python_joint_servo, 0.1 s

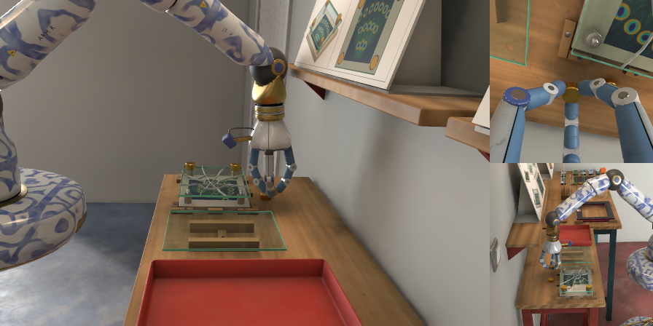R joints 11 43 27 85 -24 53 -53, 611 69 50, 10 0 -100, 23 97 2, 18, tips 0 -16 146, 15 9 146, -15 9 146. Torso joints 498. Base. Camera 462 -717 342, 11 95 -29, 99 -10 6
arm.servo_j([0.184, 0.745, 0.479, 1.478, -0.423, 0.922, -0.925])
arm.gripper.move(0.018)
arm.move_thumb(0.000, -0.016, 0.146)
arm.move_index(0.015, 0.009, 0.146)
arm.move_middle(-0.015, 0.009, 0.146)
torso.move(0.498)
base.move(0.000, 0.000, 0.000)

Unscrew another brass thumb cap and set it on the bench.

arm.servo_j([0.136, 0.761, 0.405, 1.500, -0.390, 0.857, -0.687])
arm.gripper.move(0.004)
arm.move_thumb(0.000, 0.000, 0.138)
arm.move_index(-0.004, -0.003, 0.134)
arm.move_middle(0.003, -0.002, 0.135)
